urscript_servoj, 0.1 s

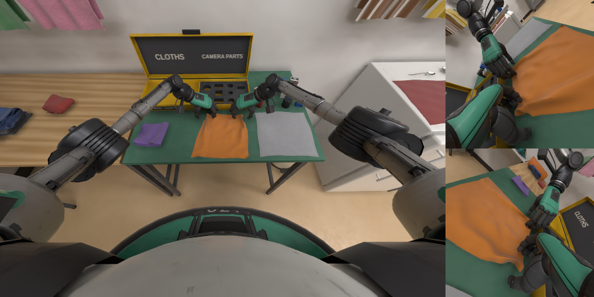R joints 62 20 -71 44 101 -56 -79, 586 -94 16, 10 0 -99, 10 99 1, 53, tips 15 13 124, 21 81 125, 4 80 125, -13 81 122, -27 83 109. L joints 54 15 -50 46 79 -61 -75, 590 82 16, 11 2 -99, -14 99 0, 54, tips 15 -13 124, 21 -82 125, 4 -81 125, -12 -81 122, -28 -83 109. Torso joints 326. Base. Head 0 57. Camera 90 0 566, 50 0 -87, 0 -100 0
servoj([1.0797, 0.3538, -1.2398, 0.7765, 1.7651, -0.9759, -1.3843]) # right
rq_move(115) # right
set_thumb([0.015, 0.013, 0.124]) # right
set_index([0.021, 0.081, 0.125]) # right
set_middle([0.004, 0.080, 0.125]) # right
set_ring([-0.013, 0.081, 0.122]) # right
set_little([-0.027, 0.083, 0.109]) # right
servoj([0.9433, 0.2691, -0.8774, 0.7995, 1.3848, -1.0645, -1.3043]) # left
rq_move(112) # left
set_thumb([0.015, -0.013, 0.124]) # left
set_index([0.021, -0.082, 0.125]) # left
set_middle([0.004, -0.081, 0.125]) # left
set_ring([-0.012, -0.081, 0.122]) # left
set_little([-0.028, -0.083, 0.109]) # left
set_torso([0.326])
set_base([0.000, 0.000, 0.0000])
set_head([-0.0017, 0.9984])

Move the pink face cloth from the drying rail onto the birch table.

servoj([1.0763, 0.3638, -1.2369, 0.7844, 1.7656, -0.9774, -1.3866]) # right
set_thumb([0.015, 0.012, 0.124]) # right
set_index([0.021, 0.080, 0.125]) # right
set_little([-0.027, 0.082, 0.109]) # right
servoj([0.9382, 0.2792, -0.8743, 0.8089, 1.3867, -1.0669, -1.3066]) # left
rq_move(114) # left
set_index([0.021, -0.081, 0.125]) # left
set_middle([0.005, -0.081, 0.125]) # left
set_little([-0.028, -0.082, 0.110]) # left
set_base([0.000, 0.000, -0.0001])
set_head([0.0013, 0.9976])
